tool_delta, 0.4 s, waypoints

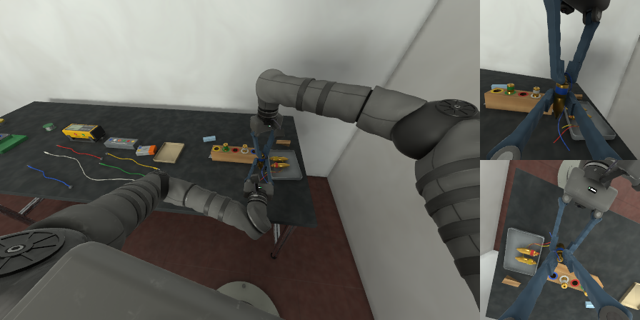R 87 430 456, 0 100 0, -91 0 -42, 12. L 86 480 450, 16 0 99, 99 0 -16, 24. Camera 628, 0 72 70, 100 0 0

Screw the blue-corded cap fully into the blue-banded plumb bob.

R500500500499499625488 L500502499525500500476
